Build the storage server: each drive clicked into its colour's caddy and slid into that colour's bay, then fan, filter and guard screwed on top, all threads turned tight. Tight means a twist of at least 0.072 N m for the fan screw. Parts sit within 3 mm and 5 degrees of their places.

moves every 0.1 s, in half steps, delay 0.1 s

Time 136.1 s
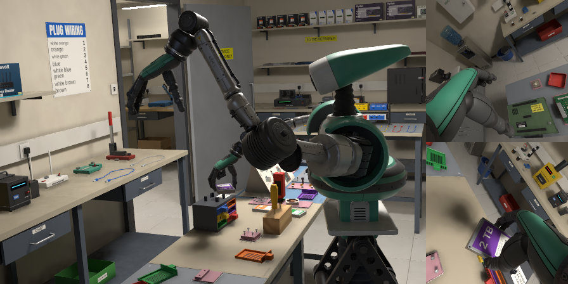C510 R502640772500600500401500485064t514507625i524586626m506586625r490543556l478542551e606570766 L461534573500600500599500486096t515512623i521394624m504394625r487393622l472396602e525553540

R500498498
Rt504540491
hold
B499497499
B498492498
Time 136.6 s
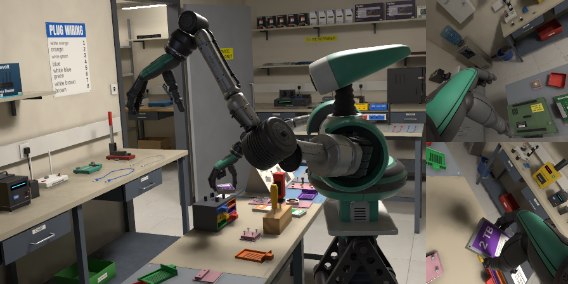C510 R502640772500600500401500486064t515507625i524586626m506586625r490543556l478542551e606570766 L461534573500600500599500486096t515512623i521394624m504394625r487393622l472396602e525553541

B496487496
B495483495
B494479493
B493475492
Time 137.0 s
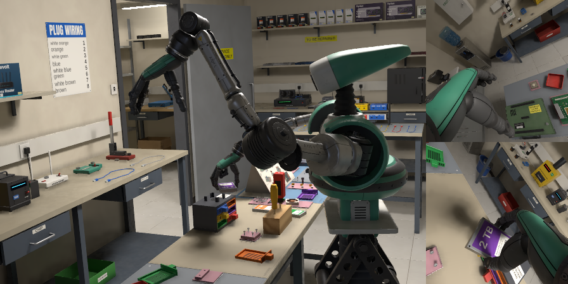C510 R506640779500600500401500487064t515507625i524586626m506586625r490543556l478542551e611570772 L462534580500600500599500484096t515512623i521394624m504394625r487393622l472396602e526553548

B491472491
B490468491
B489465490
B488462489
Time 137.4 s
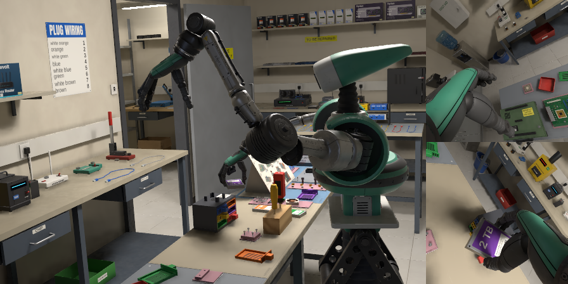C510 R515640792500600500401500489064t515507625i524586626m506586625r490543556l478542551e621570784 L466534595500600500598500482096t515512623i521394624m504394625r487393622l472396602e530553562

B488460487
B487457486
B486455486
B485453486
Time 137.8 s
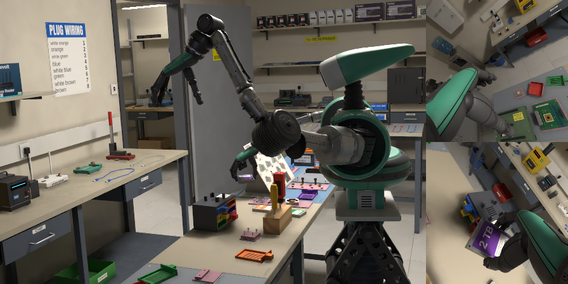C510 R529640812500600500400500493064t515507625i524586626m506586625r490543556l478542551e634570800 L473534616500600500598500478096t515512623i521394624m504394625r487393622l472396602e535553582

B485452486
B485450485
B485450485
B485450484
